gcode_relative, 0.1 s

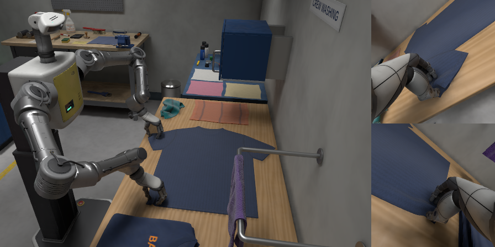R 549 -242 817, 0 0 -100, 100 -4 0, 28, tips 15 28 134, 25 72 135, 6 72 135, -11 69 131. L 445 254 817, 0 0 -100, -100 4 0, 27, tips 15 -27 134, 25 -71 135, 6 -71 135, -11 -69 131. Base. Camera 774 -1153 1749, -9 86 -51, 99 10 1

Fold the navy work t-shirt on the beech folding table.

T1 G91 G1 X0.8 Y0.0 Z0.0 A0.0 B0.0 C0.0 S19.8
T1 M100 (thumb) 0.2 1.2 0.1
T1 M100 (index) 0.0 -1.3 0.0
T1 M100 (middle) 0.0 -1.3 0.0
T1 M100 (ring) 0.0 -1.6 0.0
T2 G91 G1 X1.1 Y-0.2 Z0.0 A0.0 B0.0 C0.0 S20.5
T2 M100 (index) 0.0 1.5 0.0
T2 M100 (middle) 0.0 1.4 -0.1
T2 M100 (ring) 0.0 1.6 0.0
